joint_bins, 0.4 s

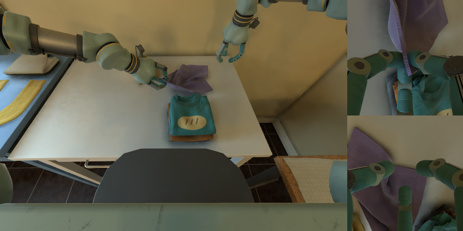R joints 115 25 -125 67 -89 83 9, 653 -226 940, 18 0 -98, -98 0 -18, 31, tips 0 -24 146, 20 12 146, -20 12 146. L joints 112 35 -124 111 -102 27 14, 547 40 899, 35 -59 -73, 37 -63 68, 3, tips 0 12 145, 7 -5 144, -8 -5 145. Torso joints 261. Base. Head 0 54. Camera 99 0 1286, 58 0 -82, 0 -100 0

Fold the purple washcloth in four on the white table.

128 128 128 128 128 128 128 57 128 128 128 128 128 128 128 128 128 137 142 120 143 132 128 122 0 128 128 128 128 128 128 128 128 128 129 128 128 128 128 128
